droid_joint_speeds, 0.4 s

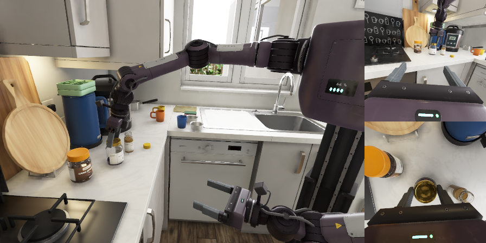R joints 92 66 -121 47 -54 11 -54, 502 -688 107, 18 -19 -96, -73 -68 0, 60. L joints 51 6 -122 69 43 6 -115, 425 -236 84, 32 -95 0, -95 -32 0, 98. Torso joints 891. Camera 801 42 477, -65 -68 -34, -73 68 4

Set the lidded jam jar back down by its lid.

[-0.05, -0.03, 0.00, -0.05, 0.03, 0.03, 0.01, 0.23, 0.00, -0.01, 0.00, -0.01, 0.00, 0.00, 0.00, 0.11, 0.000]
